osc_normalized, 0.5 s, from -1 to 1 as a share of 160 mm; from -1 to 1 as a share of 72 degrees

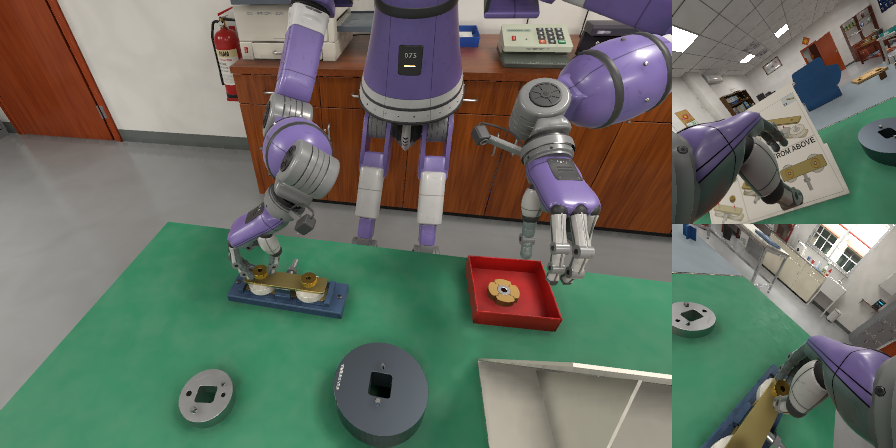R 523 -212 63, 0 -1 -100, 21 -98 1, 19, tips 13 29 124, 24 63 126, 6 62 125, -10 43 56. L 530 217 172, 42 3 -91, -88 -22 -41, 66, tips 15 -6 124, 24 -87 126, 6 -87 125, -10 -40 66. Base. Camera 912 40 534, -74 -20 -65, -22 97 -5

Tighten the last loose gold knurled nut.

[0.000, -0.004, -0.003, 0.001, -0.003, 0.137, 0.50, -0.025, -0.135, 0.033, 0.010, 0.068, 0.020, 0.001, 0.061, 0.017, 0.000, -0.008, 0.000, 0.000, 0.000, 0.000, 0.000, 0.000, 0.000, -0.38, 0.000, 0.000, 0.000, 0.000, 0.000, 0.000, 0.000, 0.000, 0.000, 0.000, 0.000, 0.000, 0.000, 0.000, 0.000]
